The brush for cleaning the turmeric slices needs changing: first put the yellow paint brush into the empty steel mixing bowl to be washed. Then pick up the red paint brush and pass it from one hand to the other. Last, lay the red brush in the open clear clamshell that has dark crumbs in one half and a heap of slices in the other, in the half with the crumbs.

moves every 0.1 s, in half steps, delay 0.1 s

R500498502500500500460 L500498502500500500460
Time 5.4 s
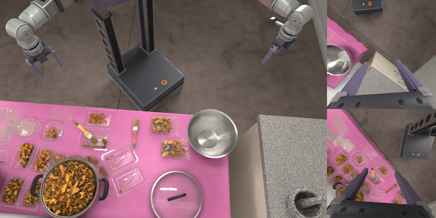C567 R382711389500600500576499565080e395649411 L630711409500600500576500565080e614649428

R505498486498498498500 L494498498498500498500
R510498463494496492500 L483498491492500494500
R516496433487492487500 L471496484485500489500
R521494411481490483500 L461494480481498485500
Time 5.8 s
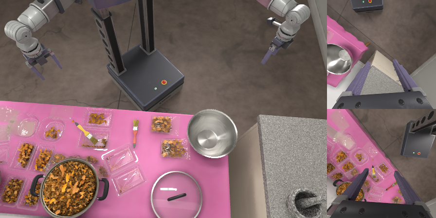C567 R384711382505600496574499567068e393649406 L627711407504600495576500565057e609649430

R526490396479490481500 L455490477479498483500
R528488394479490481500 L453488477479498483500
R525486406481490483500 L459488478479500485500
R519486423485492485500 L467488482481500489500
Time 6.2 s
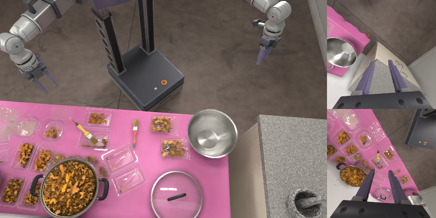C567 R389709360519597483568499573040e390649393 L617709402516597480575501566040e593649435

R515486445487494489500 L477488487488500493500
R512488463492496492500 L483490491492500494500
R509492479 L492494496494500496500
R504496492498500498500
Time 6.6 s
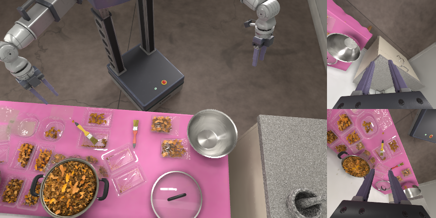C567 R391708352525594478566500575040e388648388 L614708400520594474575502566040e588648437

hold
hold
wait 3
R502498504
hold
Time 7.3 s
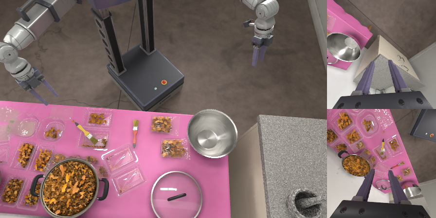C567 R391708351525594478566500575040e387649387 L614708400520594473575503566040e587649438

hold
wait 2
R502502502 L500504500
R502508502e500512502 L500510500e500512500
R500518502e500520502 L502520502e500520500
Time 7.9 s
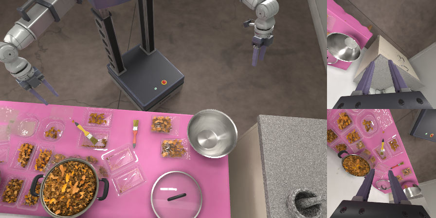C567 R391708351525594478566500575040e388650388 L613708400520594473575503566040e587650438

R500526502e500528500 L502528502e500528500
R502534502e500536500 L502534502e500536500
R502540500e502540500 L500542502e500540498
R502546500e502544498 L500548502e502544498
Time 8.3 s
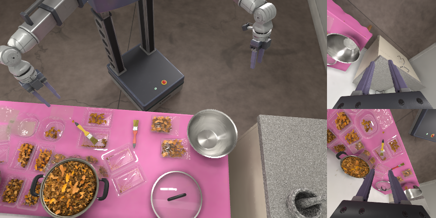C567 R391715352525594478566500575040e388657388 L614715400520594473575503566040e587657438

R500554502e504546498 L500554500e504546494
R500558502e504546496 L502560500e506546492
R502556502e504546498 L502558502e504546494
R502554502e502546500 L502556502e502546500
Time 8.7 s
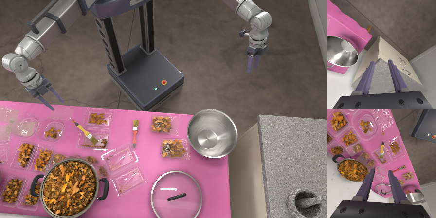C567 R391725351524595479566500575040e388667387 L613725400519595474575503566040e588667437

R502554502e500546500 L500556502e500546500
R500554500e500546500 L500556502e500546500
R500554500e500546500 L500556502e500546500
R502554502e500546500 L502556502e500546500
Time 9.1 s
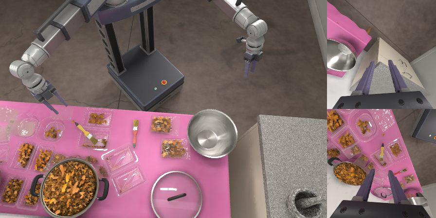C567 R391735351524595479566500575040e388677387 L613735400519595474575503566040e588677437

R502554502e500546502 L502554502e502546500
R502554502e500546500 L502554502e502546498
R500554502e500546500 L500556502e502546498
R500554502e500546500 L500556500e502546498
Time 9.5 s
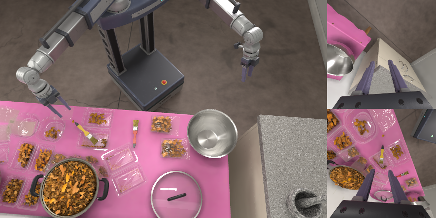C567 R391745351524595479566500575040e388687387 L614745400519595474575503566040e588687437

R500554500e500546500 L500556500e502546498
R502556500e502546500 L502556502e502546498
R502554502e502546500 L502556502e502546498
R500554502e500546502 L502556502e502546498
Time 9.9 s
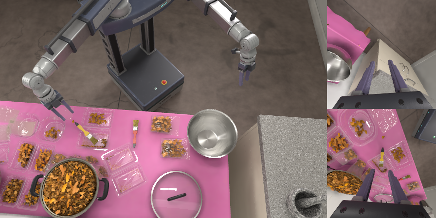C567 R391755351524595479566500575040e388697387 L614755400519595474575503566040e588697437

R500554502e500546500 L500556500e500546498
R500552500e500546500 L500554502e500546500
R502554502e502546500 L500556502e500546500
R502554502e502546500 L502556502e502546498
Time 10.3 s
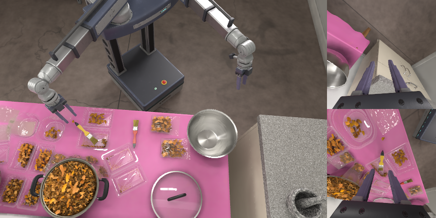C567 R391764351524595479566500575040e388704387 L613764400519595474575503566040e588704437

R502554502e502546500 L502556500e502546498
R500552500e500546500 L502554500e500546500
R500554500e500546500 L500556502e500546498
R500554502e500546500 L500554502e500546500
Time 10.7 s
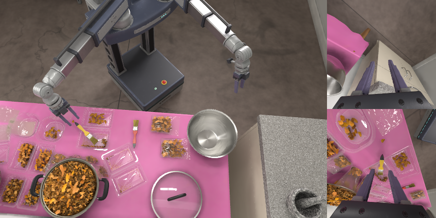C567 R391775351524595478566500575040e388717387 L614775400519595474575503566040e588717437

R500554502e500546500 L500554502e500546498
R500550502e500546502 L500552500e500546500
R502544500e498546504 L500546500e498546502
R502534500e496540504 L502536502e498540504
